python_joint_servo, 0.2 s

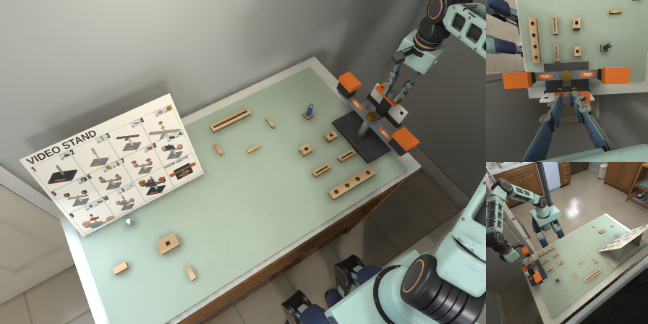R joints 64 43 42 72 -26 76 -125, 477 -368 238, 0 3 -100, 98 20 1, 25. Torso joints 376. Base. Camera 169 357 987, 40 -25 -88, -52 -85 0
arm.servo_j([1.121, 0.747, 0.733, 1.260, -0.457, 1.323, -2.180])
arm.gripper.move(0.025)
torso.move(0.376)
base.move(0.000, 0.000, 0.000)

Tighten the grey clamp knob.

arm.servo_j([1.074, 0.717, 0.635, 1.265, -0.385, 1.300, -1.742])
arm.gripper.move(0.000)
